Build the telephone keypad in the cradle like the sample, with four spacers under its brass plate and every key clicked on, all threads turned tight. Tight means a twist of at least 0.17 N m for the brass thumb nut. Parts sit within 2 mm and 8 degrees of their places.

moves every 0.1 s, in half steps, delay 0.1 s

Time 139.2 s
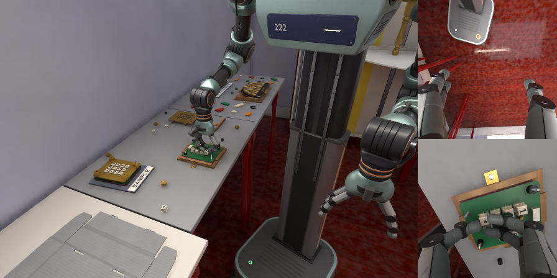C533 R489648462500600500422500563006t500482630i512508632m488503629e531562524 L582629352500600500585500448126t500575645i512426647m488426647e639576407

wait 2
R500500500500498500500t500502499i500497498
Rt500499500i500499500
Rt500498500i500502500m500502500
R502500500500502500500t500497500i500503500m500503500
R502498500t500496500i500505500m500505500
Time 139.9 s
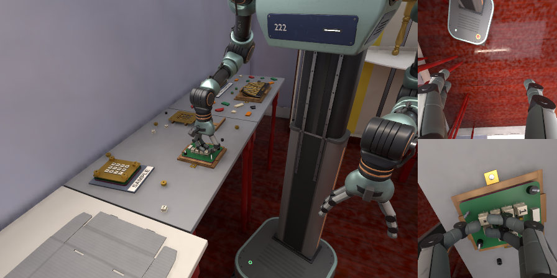C533 R489648462500600500422500562008t500481630i512507631m488504629e531562524 L582629352500600500585500448126t500575645i512426647m488426647e639576407

R500496498t500493500i500513500m500513501
R496486491t500489501i500518500m500516501
R491476477500498500500t500494500i500514499m500517501
R478472454500494500500t500499500i500508499
R463472428500492500500
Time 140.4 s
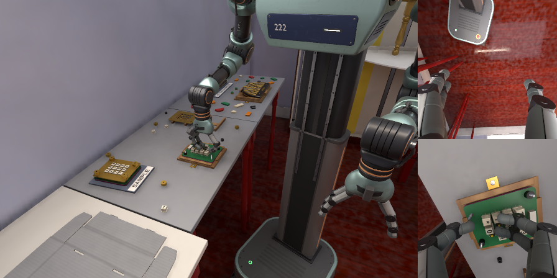C533 R488644459500600500421500562035t500471631i512524631m488521630e530563523 L582629353500600500585500448126t500575645i512426647m488426647e639576407

R452480405500492500500t500502499
R446492394502490500500
R443496387502490500500t500501499
R445496387500490500500
R445498387500490500500
